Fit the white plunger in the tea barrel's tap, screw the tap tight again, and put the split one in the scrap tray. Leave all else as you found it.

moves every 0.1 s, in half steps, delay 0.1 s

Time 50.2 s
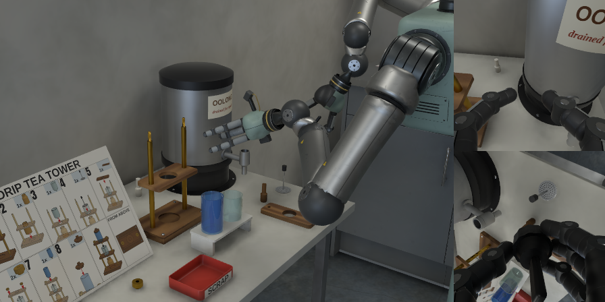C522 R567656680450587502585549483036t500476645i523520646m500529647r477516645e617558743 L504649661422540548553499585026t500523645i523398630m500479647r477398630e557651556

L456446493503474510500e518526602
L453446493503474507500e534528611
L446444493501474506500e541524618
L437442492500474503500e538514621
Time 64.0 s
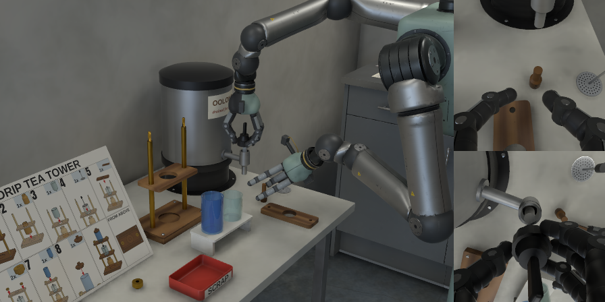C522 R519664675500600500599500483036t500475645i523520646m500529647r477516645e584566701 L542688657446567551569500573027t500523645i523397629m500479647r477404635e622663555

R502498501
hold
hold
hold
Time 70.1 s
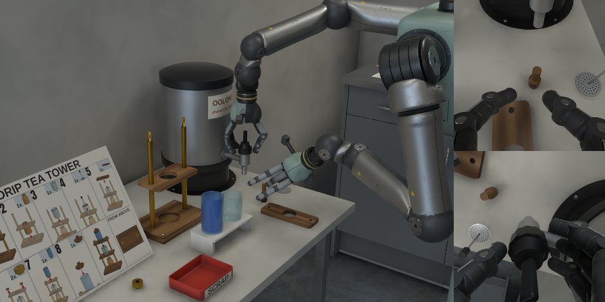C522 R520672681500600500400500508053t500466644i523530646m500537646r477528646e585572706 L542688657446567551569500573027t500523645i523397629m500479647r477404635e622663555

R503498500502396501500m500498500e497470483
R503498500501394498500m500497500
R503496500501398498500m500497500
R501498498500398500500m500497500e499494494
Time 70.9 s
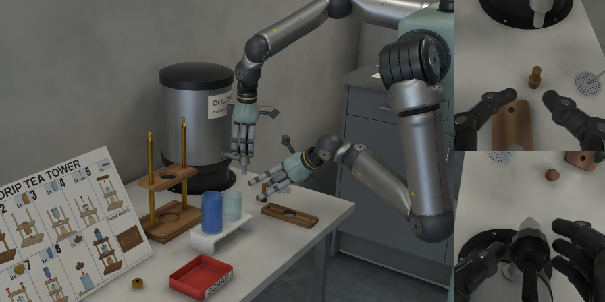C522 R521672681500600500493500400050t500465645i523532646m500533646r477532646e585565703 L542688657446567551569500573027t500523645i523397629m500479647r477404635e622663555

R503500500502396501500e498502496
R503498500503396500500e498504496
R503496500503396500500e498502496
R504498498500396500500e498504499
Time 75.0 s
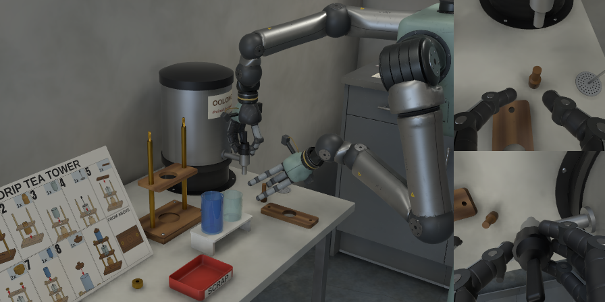C522 R521672680500600500430500572036t500476644i523519645m500530647r477517645e586579708 L542688657446567551569500573027t500523645i523397629m500479647r477404635e622664556

Rt500511497i500497499m500486497
R500500503t500504499i500499500m500495499r500499500
Rt500499500i500501500m500501500r500501500
R500498503
R499498504i500502500m500501500r500502500
Rt500500499m500501500r500502500
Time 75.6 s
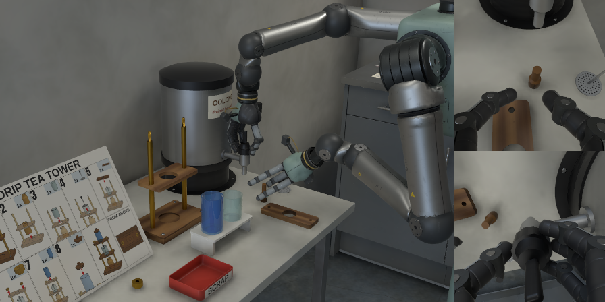C522 R521672680500600500430500572039t500474645i523519645m500531647r477517645e586579708 L542688657446567551569500573027t500523645i523397629m500479647r477404635e622664556

R500498503502492501500t500499499i500504500m500503500r500504500
R500498503502454501500t500495500i500509501m500506500r500510501e498484496
R500498500500416500500t500493500i500510501r500512501
R501496498500398500500t500493500i500509501m500502499r500510501
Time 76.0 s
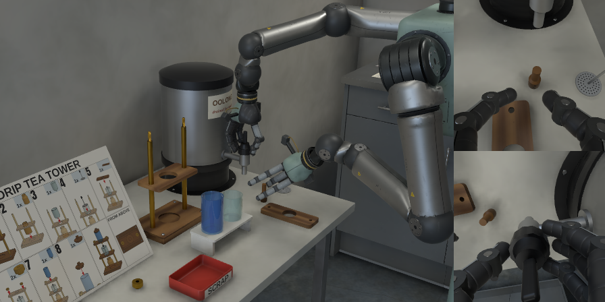C522 R521672681500600501416500554047t500470644i523525646m500534647r477523645e585577707 L542688657446567551569500573027t500523645i523397629m500479647r477404635e622663555

R504498498500396500500t500495500r500506501
R503498500500394500500t500499501m500498500r500503501e499470492
R503498500500396500500m500497500r500502501
R503496500502396501500
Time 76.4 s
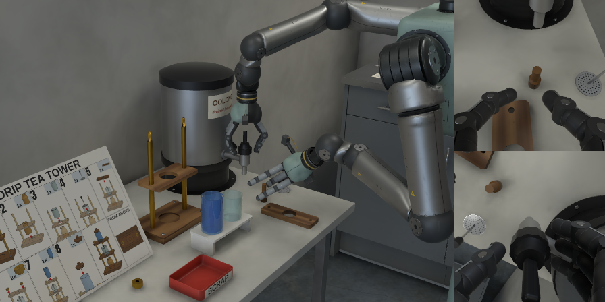C522 R521672681500600500402500478052t500465645i523532646m500535647r477531646e585571706 L542688657446567551569500573027t500523645i523397629m500479647r477404635e622663555

R503498500502394501500t500501500
R503498500501394498500e498470482
R503498500501398498500e497478483
R503498500500398500500e499494494
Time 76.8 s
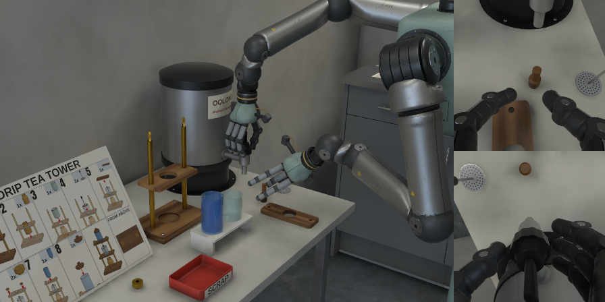C522 R521672681500600500447501415049t500466645i523532646m500533647r477532647e585565703 L542688657446567551569500573027t500523645i523397629m500479647r477404635e622663555

R503498500500396500500e500502500
R502498501502394501500e498502496
R502498501502396501500e498504499
R503498500500398500500e498504499
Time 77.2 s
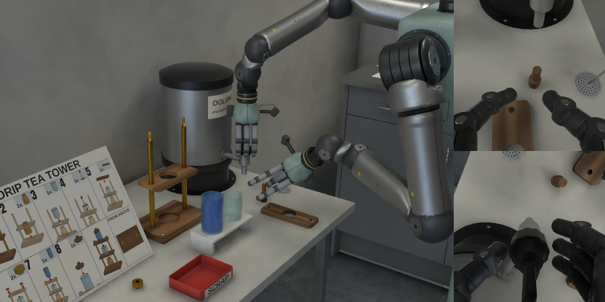C522 R521672681500600500523500403049t500466645i523532646m500533647r477532647e585565703 L542688657446567551569500573027t500523645i523397629m500479647r477404635e622663555

R503498500500398500500e498502496
R503498500502396501500e497498493
R503498500502396501500e498502496
R501498498502394501500e498506499
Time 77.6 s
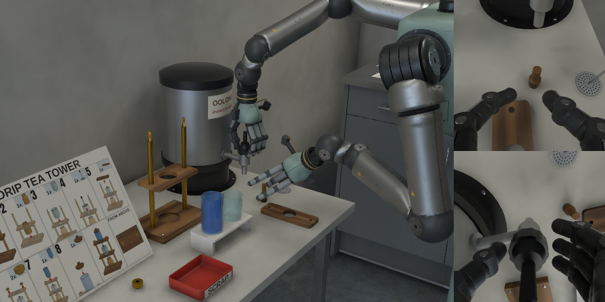C522 R521672680500600500585500447049t500466645i523532646m500533647r477532647e585564703 L542688657446567551569500573027t500523645i523397629m500479647r477404635e622663555

R503500500500402500500e498506499
R503498500500440500500
hold
hold
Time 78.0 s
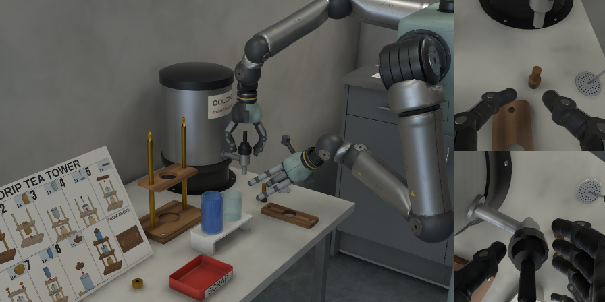C522 R521672680500600500600500501049t500466645i523532646m500533647r477532647e585564703 L542688657446567551569500573027t500523645i523397629m500479647r477404635e622663555

R503498500500500500500
hold
Rt500502500i500499500m500498500r500498500
Rt500505500i500495500m500495500r500494500
R500498500t500509500i500492500m500492500r500491500
Rt500505500i500490500r500495500
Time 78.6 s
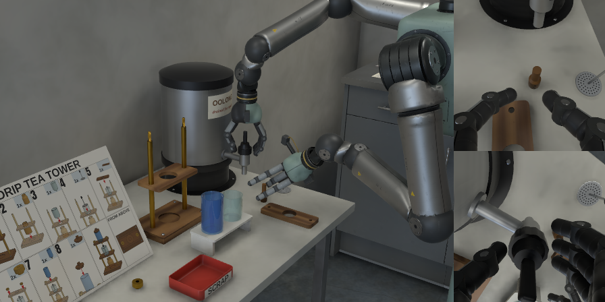C522 R521672680500600500600500501044t500468645i523530646m500530647r477529647e585565702 L542688657446567551569500573027t500523645i523397629m500479647r477404635e622663555

R500498500t500505500i500496500m500495500r500495500
R500498500t500500499i500496501m500500499r500496500
R499500502500504500500t500509498i500498500m500495499r500496499
R499500502500524500500t500517495i500494498m500489497r500493498
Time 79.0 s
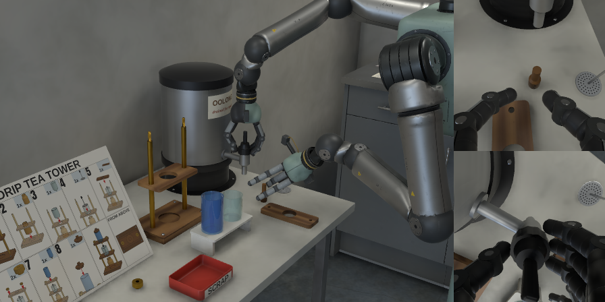C522 R520672680500600500600500501040t500472645i523523647m500529647r477523647e585565702 L542688657446567551569500573027t500523645i523397629m500479647r477404635e622663555

R502498501500548500500t500522492i500491496m500485496r500490496
R503498502500576500500m500484496r500492497
R505498504499598502500t500520492i500493498m500480495r500493498
R505498504499606502500t500519493i500494499r500495499
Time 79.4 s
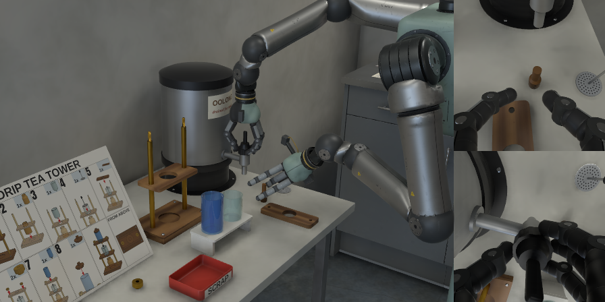C522 R520672681500600500591500458036t500476644i523518645m500530647r477517644e585569704 L542688657446567551569500573027t500523645i523397629m500479647r477404635e622663555

R506498505500610500500
R508498503500610500500i500495499r500496499
R508500503500610500500t500518494m500481495e501514508
R508500503500610500500t500517494i500496499e500498503
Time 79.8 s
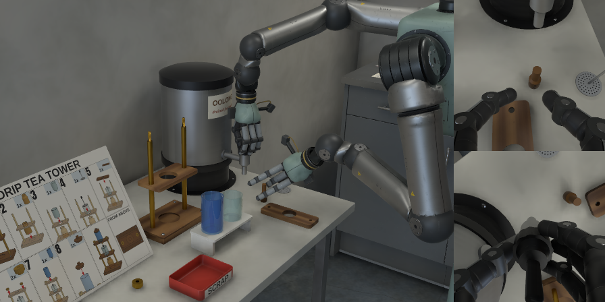C522 R520672681500600500530500405036t500476644i523518645m500530647r477517645e585575707 L542688657446567551569500573027t500523645i523397629m500479647r477404635e622663555

R507498500500610500500e499504504
R507500500500610500500t500516495r500497499e499506504
R507500500500608500500i500496499m500482496e500496500
R507498500500610500500t500515495e500496500
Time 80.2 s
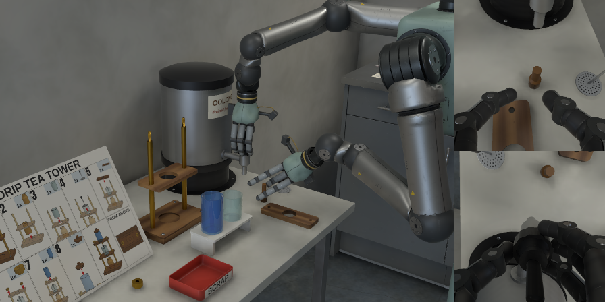C522 R521673681500600500450500413036t500476644i523518645m500530647r477517645e586575708 L542688657446567551569500573027t500523645i523397629m500479647r477404635e622663555

R507500497500610500500e499504502
R506500499499608502500i500496499e500500500
R504500498499610502500e500500497 Le499500502
R504500498500610500500e497504493
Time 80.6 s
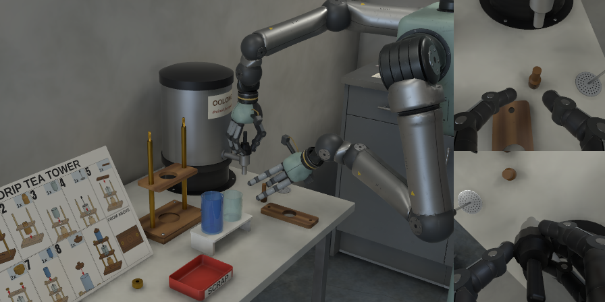C522 R521673681500600500402500479036t500476644i523518646m500530647r477517645e586575708 L542688657446567551569500573027t500523645i523397629m500479647r477404635e622663555

R504500498498608499500t500514496
R501500498497610500500
R501500498500604500500e496522499
R503500500500562500500t500514496i500497499r500498500 Le498498499
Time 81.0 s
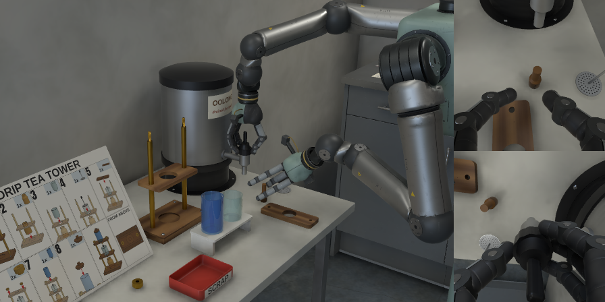C522 R521673680500600500418500557036t500476644i523518646m500530647r477517645e586579708 L542688657446567551569500573027t500523645i523397629m500479647r477404635e622664556

R503500500500522500500t500513496m500483496
hold
Ri500498499
Rt500509497m500488497r500499499
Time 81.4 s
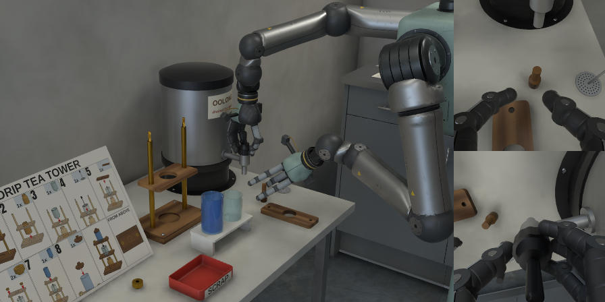C522 R521673680500600500430500572036t500476645i523518645m500530647r477517645e586579708 L542688657446567551569500573027t500523645i523397629m500479647r477404635e622663555

R503500502t500503499i500499500m500496499r500499500
R500500503t500499500i500500501m500501500r500501500
R500498503i500501500
R500498503m500501500r500502500
R499498504t500500499i500502500m500501500r500502500
